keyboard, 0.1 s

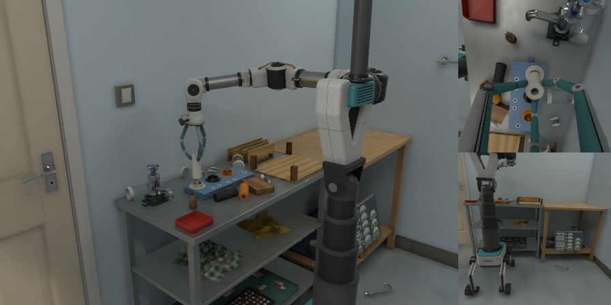R -146 529 1604, 0 100 0, -42 0 91, 33, tips 0 -22 198, 20 12 199, -20 12 199. Base. Camera 1506, 0 30 95, 100 1 0

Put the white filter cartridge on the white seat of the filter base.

> f7 x15
